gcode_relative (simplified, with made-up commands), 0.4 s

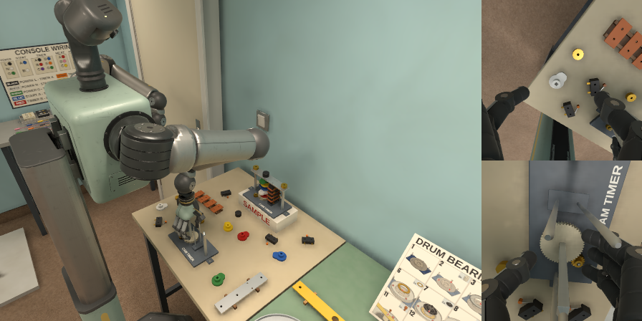R 274 0 61, 0 0 -100, -98 -18 0, 58, tips 0 -38 145, 23 31 146, 0 37 147, -23 31 146. L 332 297 188, 1 0 -100, 55 -84 1, 74, tips 0 47 145, 23 -98 133, 0 -45 146, -23 -101 131. Base. Camera -138 -809 939, 54 65 -53, 77 -64 0

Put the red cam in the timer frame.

T1 G91 G1 X-0.2 Y-0.5 Z9.9 A0.0 B0.0 C0.0 S70.3
T1 M100 (thumb) 0.0 -5.0 0.0
T1 M100 (index) 0.0 10.9 1.0
T1 M100 (middle) 0.0 5.4 0.0
T1 M100 (ring) 0.0 10.1 1.0
T2 G91 G1 X0.0 Y0.0 Z0.0 A0.0 B0.0 C0.0 S74.4
